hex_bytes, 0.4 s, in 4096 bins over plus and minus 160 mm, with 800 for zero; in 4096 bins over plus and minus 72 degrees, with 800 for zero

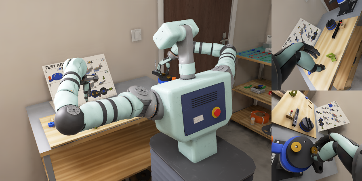R 154 534 1442, -1 100 1, -100 -1 6, 17, tips 10 25 104, 18 55 105, 4 53 104. L -249 462 986, 0 100 0, 8 0 -100, 32, tips 12 -17 105, 20 -62 106, 6 -62 105. Base. Camera 692, -2 41 91, 100 5 0

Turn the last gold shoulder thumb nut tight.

80A7FE7FE800800800BAA7967398328148A682A7FD82C8078058047FD80080080097C800800800800800800800800800800800800
